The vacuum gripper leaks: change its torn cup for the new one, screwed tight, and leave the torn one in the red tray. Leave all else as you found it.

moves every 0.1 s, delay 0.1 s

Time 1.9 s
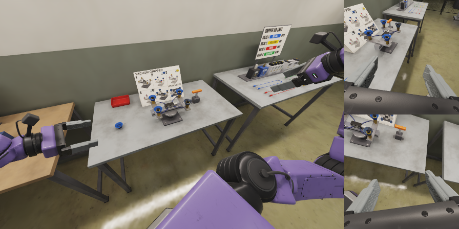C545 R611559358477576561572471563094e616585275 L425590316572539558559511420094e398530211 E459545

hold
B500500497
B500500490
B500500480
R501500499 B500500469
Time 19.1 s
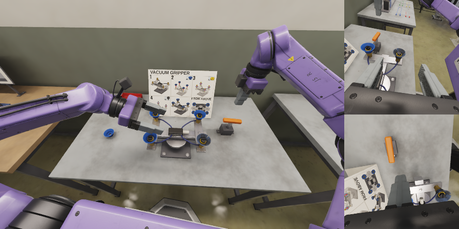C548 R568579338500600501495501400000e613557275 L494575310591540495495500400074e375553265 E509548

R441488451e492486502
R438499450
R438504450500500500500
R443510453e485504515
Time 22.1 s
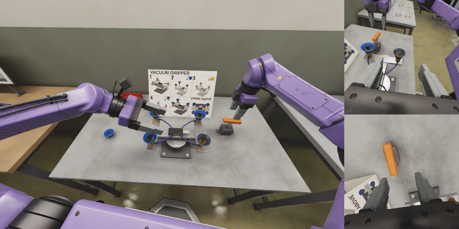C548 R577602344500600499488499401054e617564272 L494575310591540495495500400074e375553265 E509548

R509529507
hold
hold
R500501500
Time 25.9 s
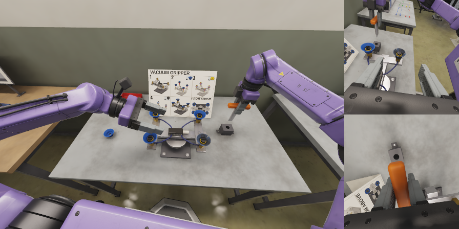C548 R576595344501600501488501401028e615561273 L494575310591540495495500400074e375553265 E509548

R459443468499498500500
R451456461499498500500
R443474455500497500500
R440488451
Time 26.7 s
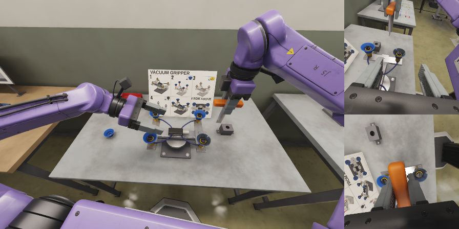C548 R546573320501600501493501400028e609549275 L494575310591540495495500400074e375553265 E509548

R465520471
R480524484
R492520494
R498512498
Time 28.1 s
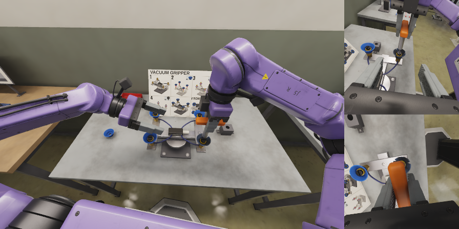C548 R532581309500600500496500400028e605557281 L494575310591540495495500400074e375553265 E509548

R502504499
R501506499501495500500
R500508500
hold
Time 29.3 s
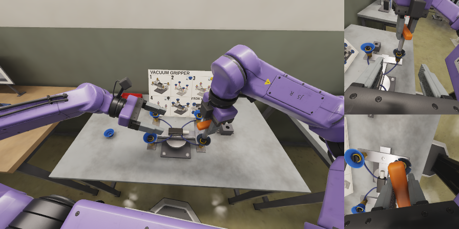C548 R533583309499600503540503408028e607557280 L494575311591540495495500400074e375553265 E509548

R500503499499417500500
R500503499500416500500
R500503499499416500500e502492495
R501503500499416500500
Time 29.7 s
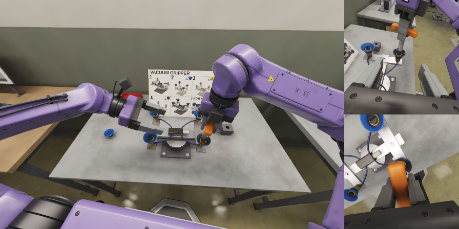C548 R533583309497600502596503472028e608553278 L494575311591540495495500400074e375553265 E509548

R501503500499416500500
R501503500499416500500
R501503499500416500500
R501502499500416500500
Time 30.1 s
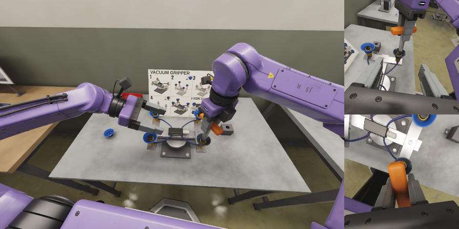C548 R533583309498600499588503548028e608549276 L494575311591540495495500400074e375553265 E509548

R501502499499416500500e497491498
R501502500499420499500
R501499501499440499500
R501496500
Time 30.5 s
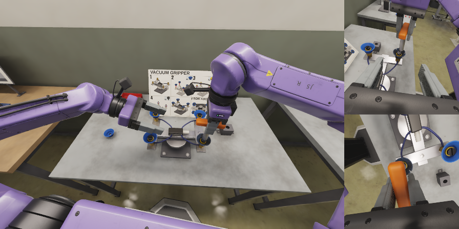C548 R533583309499600498518503598028e608546275 L494575311591540495495500400074e375553265 E509548

R500493499
R500491499500499500500
R499492500500523500500
R500495500500549500500
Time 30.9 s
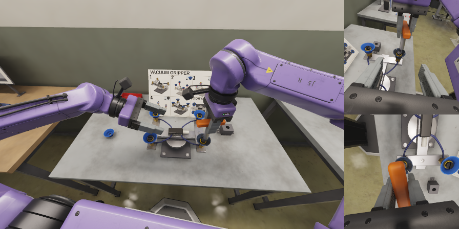C548 R533582309501600497489503599028e607544274 L494575310591540495495500400074e375553265 E509548

R500498500500569500500
R500500500500579500500e504513504
R500500500501582500500
R499500500501583500500
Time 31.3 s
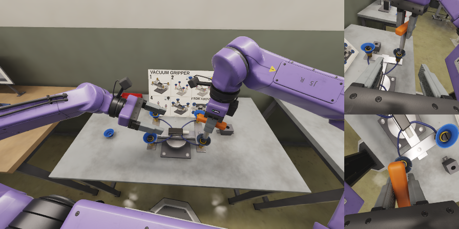C548 R533581309499600497556503583028e607545275 L494575310591540495495500400074e375553265 E509548

R499500500501583500500
R499500500500583500500
R500500500500583500500
R500499500500583501500e500513506
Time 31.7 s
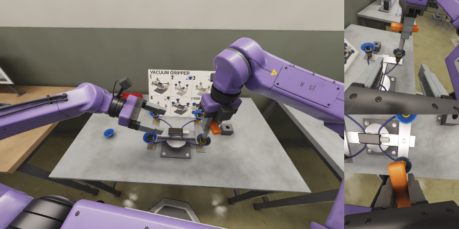C548 R533581309497600500598503520028e608549276 L494575310591540495495500400074e375553265 E509548

R500500500500583500500
R500499500500583500500
R500500501500584500500
R500500501500580500500
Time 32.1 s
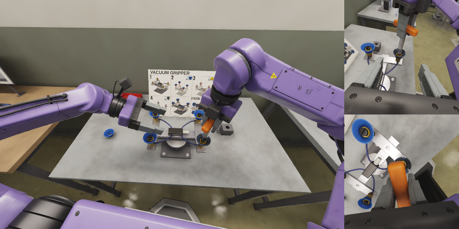C548 R533581309498600502577503436028e608553278 L494575310591540495495500400074e375553265 E509548

R500500500500559500500
R500500500500534500500
hold
hold
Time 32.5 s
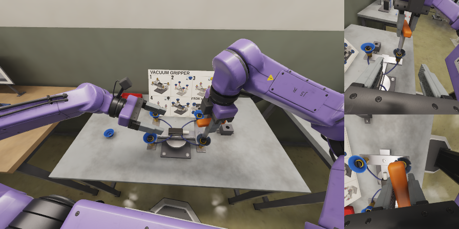C548 R533581309500600503517503401028e607555279 L494575310591540495495500400074e375553265 E509548

hold
hold
R499501500498510500500
R499502499497518500500
R499503499497518500500
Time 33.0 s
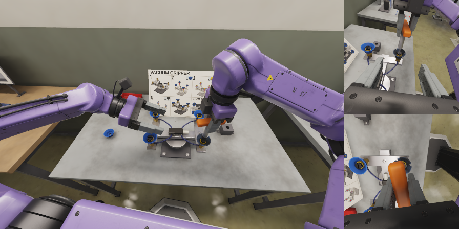C548 R533581309500600503512503401028e606555280 L494575310591540495495500400074e375553265 E509548

R499504500498512500500
R500506500
R500507500500498500500
R500506500500476500500
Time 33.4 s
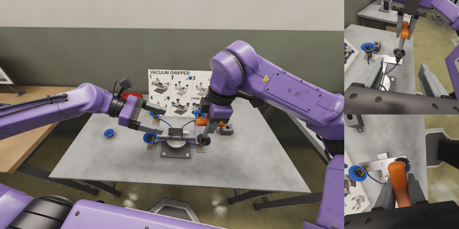C548 R532582309500600500496500400028e606557281 L494575310591540495495500400074e375553265 E509548

R500504500500451500500e502496497
R500501500500431500500e502491495
R500501500500421500500
R500501500500417500500
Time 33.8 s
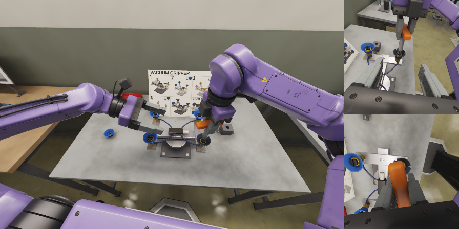C548 R532584309500600500523500403028e606556280 L494575311591540495495500400074e375553265 E509548

R500501500500416500500
R500501500500416500500
R500500500500416501500
R500499500500416501500
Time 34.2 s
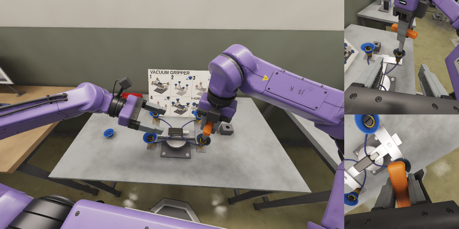C548 R533584309501600499594499467028e607551278 L494575310591540495495500400074e375553265 E509548

R500499500500417501500e501491495
R499499500500417501500
R499499500500417501500
R499499500500416501500
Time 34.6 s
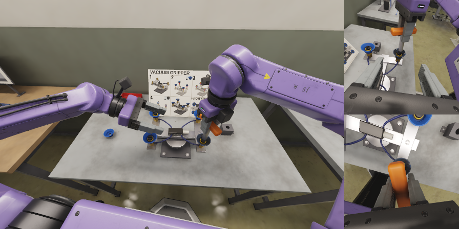C548 R533584309501600500585499553028e607548276 L494575310591540495495500400074e374553265 E509548

R499498499500420501500
R499496499500441500500
R499493499
R500491499499486500500
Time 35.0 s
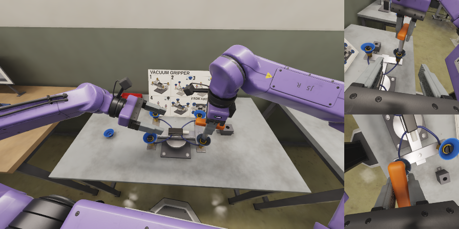C548 R533584309500600501517499599028e607545274 L494575310591540495495500400074e375553265 E509548

R500490499499500500500
R500492500500523500500
R500495500500549500500e499505504
R500498500500569500500
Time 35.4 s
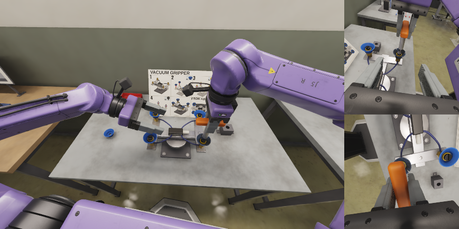C548 R533581309500600500507500600028e607543274 L494575310591540495495500400074e375553265 E509548

R500500499500579500500
R500500500500582500500
R500500500500583500500
R500499500500583500500
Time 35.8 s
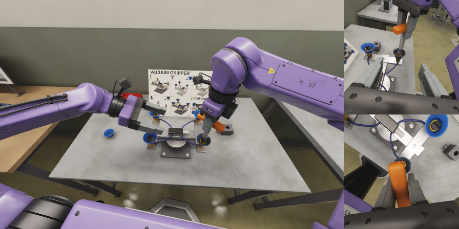C548 R533581309500600500577500564028e607546275 L494575310591540495495500400074e375553265 E509548

R500500499500583500500e499513507
R500500500500583500500
R500500499500583500500
R500499500500583500500
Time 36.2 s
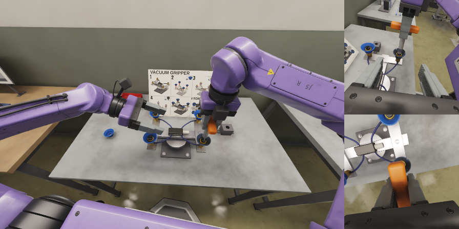C548 R533581309500600500598500480028e607549277 L494575310591540495495500400074e375553265 E509548

R500499500500583500500
R499500500500584500500
R499500500500580500500
R500500500500559500500
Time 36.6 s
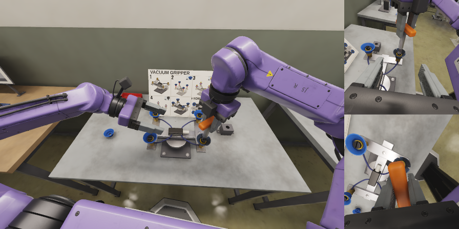C548 R533580309500600500546500411028e606553279 L494575310591540495495500400074e375553265 E509548

R500500500500534500500
hold
hold
hold
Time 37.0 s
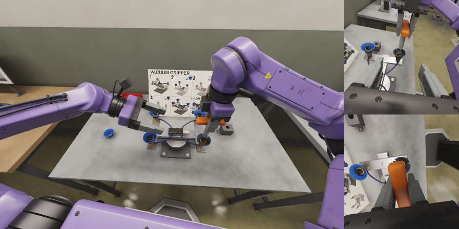C548 R532581309500600500498500400028e606555280 L494575310591540495495500400074e375553265 E509548

hold
R500502500499504500500
R501505500499508500500
R501508500
R501509500500501500500
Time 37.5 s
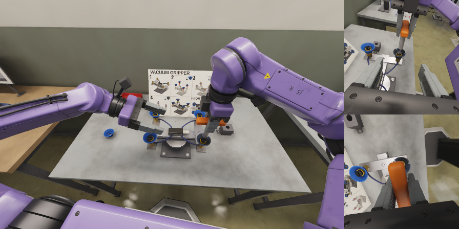C548 R532581309500600500493500400028e606556281 L494575310591540495495500400074e375553265 E509548

R500507500500477500500e501502500
R500504500500452500500e501496498
R500501499500431500500
R500500499500421500500
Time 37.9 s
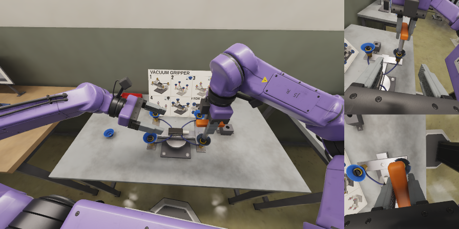C548 R533584309500600499508499400028e606557281 L494575310591540495495500400074e375553265 E509548

R500499499500418500500
R500499499500417500500
R500499500500417500500
R500499500500417500500
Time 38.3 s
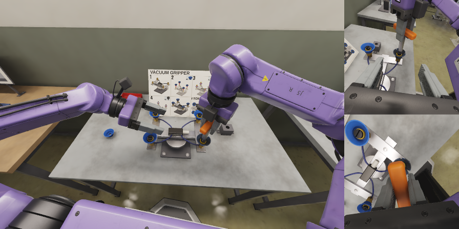C548 R533584309500600499581499441028e607553278 L494575310591540495495500400074e375553265 E509548

R500499500500417500500
R500499500500417500500e501491495
R500499500500416501500
R500499500500416501500
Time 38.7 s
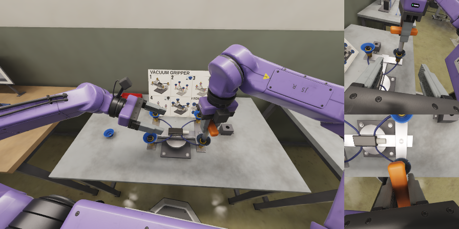C548 R533584309501600500599499515028e607548276 L494575310591540495495500400074e375553265 E509548

R500499500500416501500
R500499500500421501500
R499496500500441500500
R499493500
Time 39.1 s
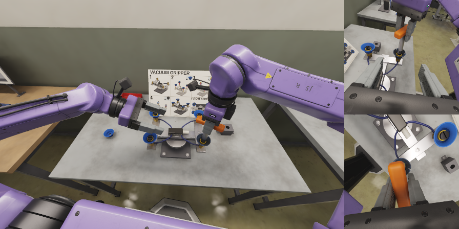C548 R533584309500600501541499591028e607546274 L494575310591540495495500400074e375553265 E509548

R500491499
R500490499500500500500
R500493500500524500500
R500495500500549500500e499504504
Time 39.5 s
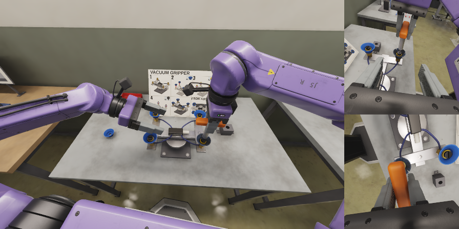C548 R533582309500600501512499599028e607544274 L494575310591540495495500400074e375553265 E509548

R500498500500569500500e499508506
R500499500500578500500
R500500499500581500500
R500500499500583500500
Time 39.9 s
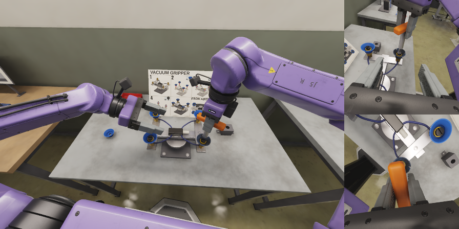C548 R533581309500600500558499582028e607545275 L494575310591540495495500400074e375553265 E509548

R500500499500583500500
R500500500500583500500
R500499500500583500500e499513507
R500500500500583500500
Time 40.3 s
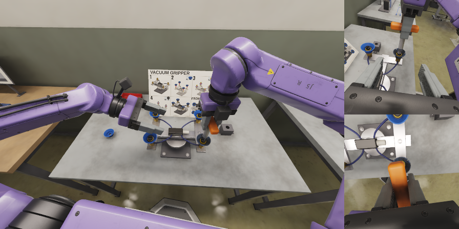C548 R533581309500600500600500496028e607548276 L494575310591540495495500400074e375553265 E509548

R500499500500584499500
R499500500500584499500
R499500500500584500500
R499500500500579500500
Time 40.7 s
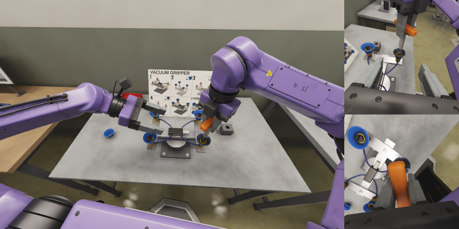C548 R533581309501600499559499419028e606552279 L494575310591540495495500400074e375553265 E509548

R500500500500558500500
R500500499499534500500
R500499500
hold
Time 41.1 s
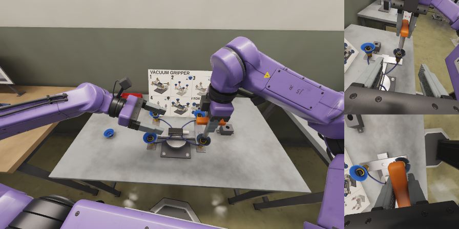C548 R533581309500600499493499400028e605555280 L494575310591540495495500400074e375553265 E509548

hold
hold
R501502500501502500500
R501505500501503500500
R501508500
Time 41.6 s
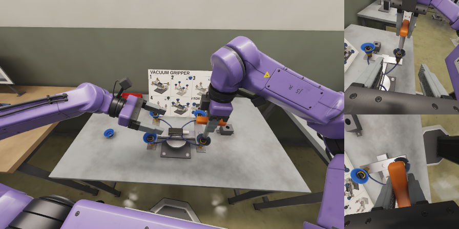C548 R533581309500600499489499401028e605556281 L494575310591540495495500400074e375553265 E509548

R500509500500498500500
R500507500500476500500
R500504500500452500500
R500502500500431500500
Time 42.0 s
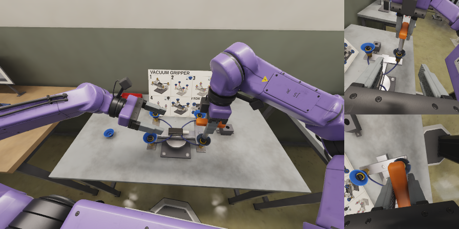C548 R533583309500600499491499400028e606557281 L494575310591540495495500400074e375553265 E509548

R500500499500422500500e502488494
R500500499500418499500
R501499499501417499500
R501499500501417499500
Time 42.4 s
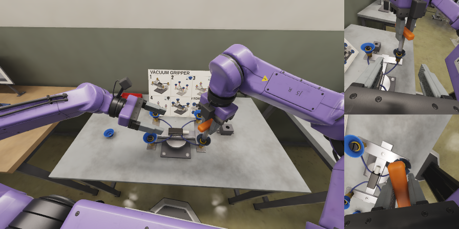C548 R533584309500600499554499416028e607554279 L494575310591540495495500400074e375553265 E509548

R501499500500417500500
R501499500500417499500
R501499500500416499500
R500499500500416499500e501491495
